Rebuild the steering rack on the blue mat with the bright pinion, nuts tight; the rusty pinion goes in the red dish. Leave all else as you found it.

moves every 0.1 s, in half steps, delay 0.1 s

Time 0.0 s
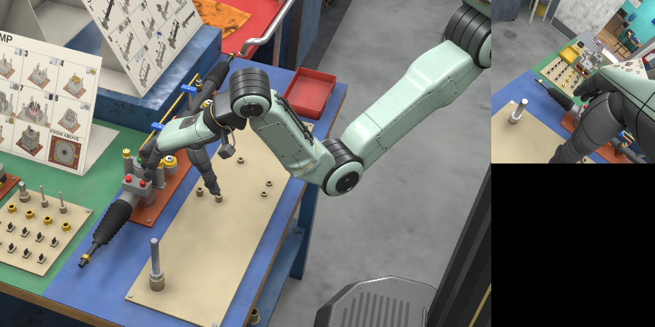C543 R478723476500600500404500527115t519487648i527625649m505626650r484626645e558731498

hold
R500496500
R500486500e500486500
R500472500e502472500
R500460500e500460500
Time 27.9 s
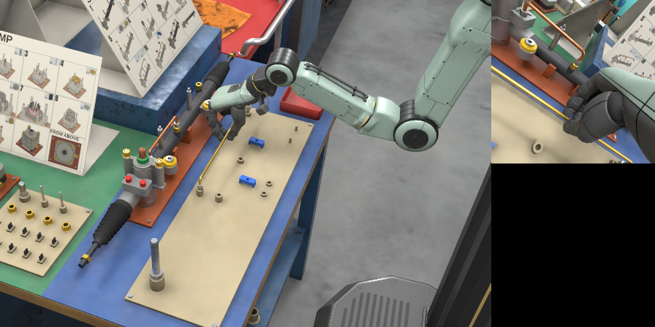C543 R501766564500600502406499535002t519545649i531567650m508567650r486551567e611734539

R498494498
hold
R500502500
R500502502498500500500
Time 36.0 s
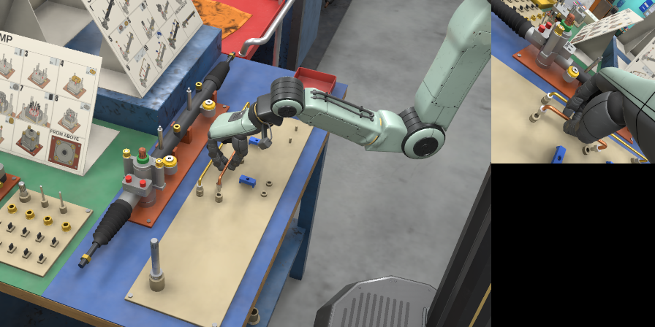C543 R502763532501600504407499537003t519545648i531566650m508567650r486551568e611734533

hold
hold
hold
hold
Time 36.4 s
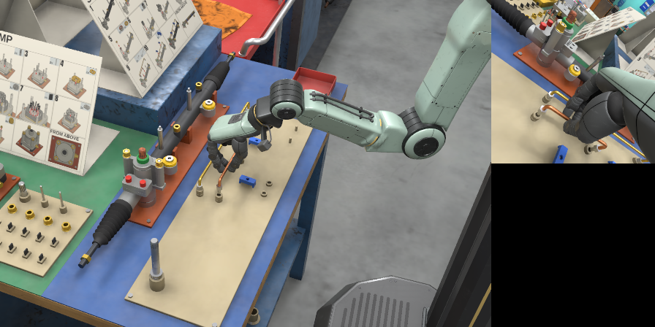C543 R502763532501600504407499537003t519545648i531566650m508567650r486551568e611734533

R500502500
R500504500
R502506500
R502506500
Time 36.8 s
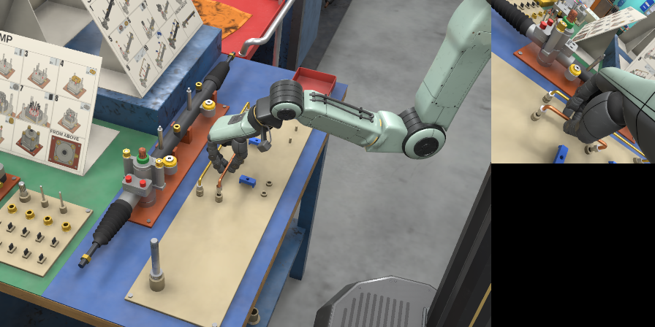C543 R501764532501600504407499537003t519545648i531566650m508567650r486551568e612734533

R500508500
R500508500
hold
R500500500500500502500i499496499m500494497
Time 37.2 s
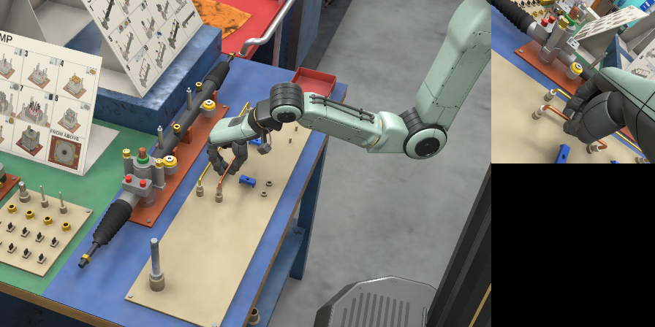C543 R502766532501600504407500537003t519545648i531566650m508567650r486551568e612734533

hold
hold
R500504500500500498500
R500508500
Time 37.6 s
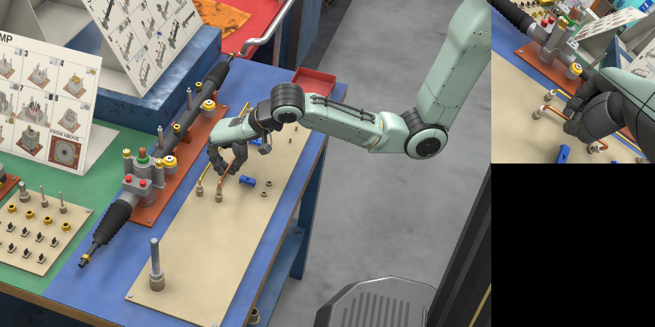C543 R502766532500600504407499537003t519545648i531567650m509566650r486551568e613734533

R500508502498500500500
R500510502
hold
hold
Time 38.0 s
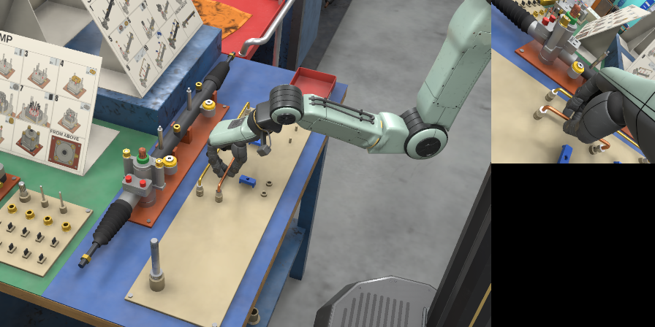C543 R501767531500600503407499536002t519545649i531566650m509566650r486551568e613734533

R502496502500500498500
R502488502
R500484502
R500484500
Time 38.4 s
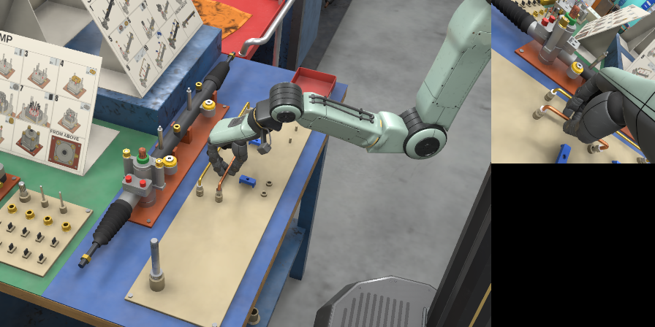C543 R502766532501600503407500536003t519545649i531566650m509566650r486551568e612734533

R500490500
hold
hold
R500498500
hold
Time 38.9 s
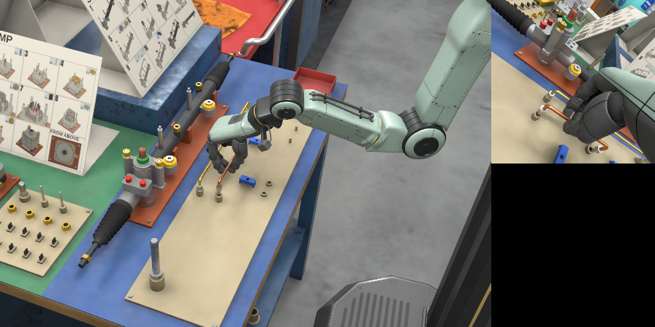C543 R502764532501600503407500537003t519545649i531566650m509566650r486551568e612734533

R500496502494498502500
R500496504488494503500
R502502506490496503500
R502506504
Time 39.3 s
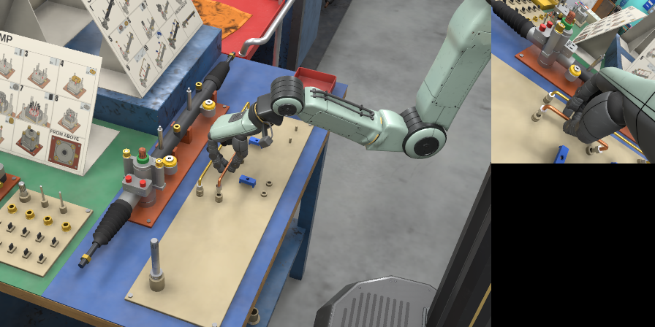C543 R502763532500600499406501535003t519545649i531566650m509566650r486551568e612734533

R500508502
R500506498
R500506496504500500500
R500506496506500498500
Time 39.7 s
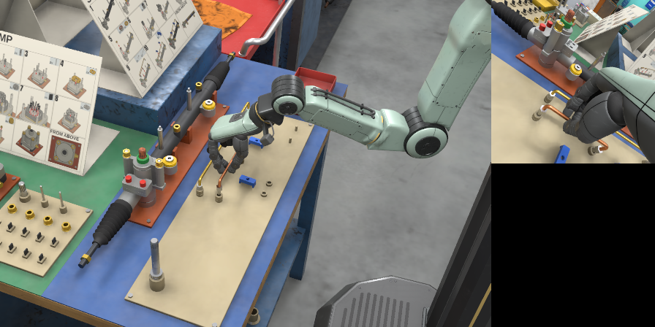C543 R502765532499600497406501534003t519545649i531566650m509566650r486551568e613735534

hold
R500500500502500500500t500510497m499496498
hold
hold
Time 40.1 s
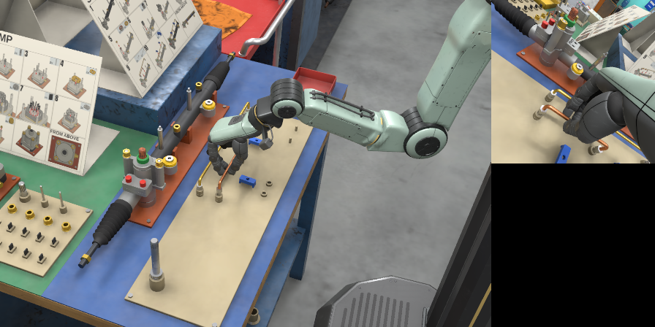C543 R502766532500600500406500534003t519545649i531566650m508566650r486551568e613734533

R500504500
R500508500500500498500
R500510500
R498510500
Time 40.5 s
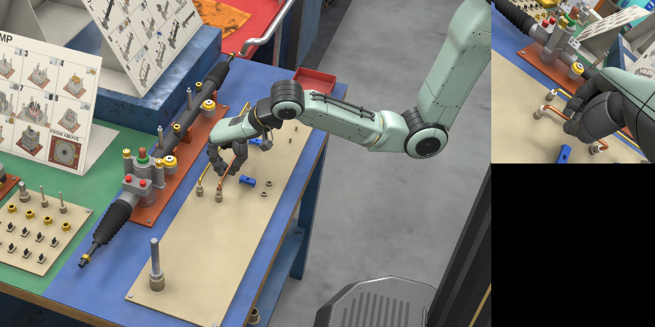C543 R502767532501600500406501534003t519545648i531566650m508567650r486551568e613734533

hold
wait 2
R500502500t501508498i499496499m500496499
Rt500503500i500499500m500499500
Rt500499500i500501500m500501500
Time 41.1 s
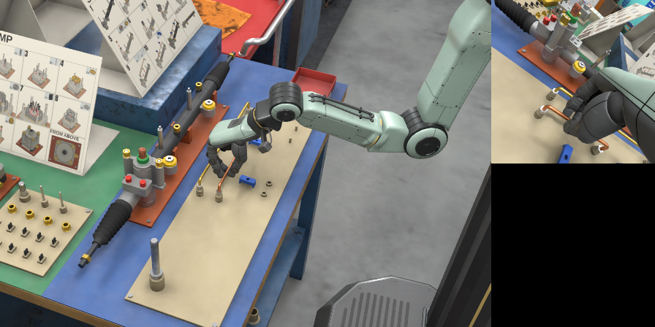C543 R501768532501600500406501534003t519545648i531567650m508567650r486551568e613734533

hold
Ri500501500m500501500
R500502500t500499500i500501500m500501500
Rt500497500i500503500m500503500
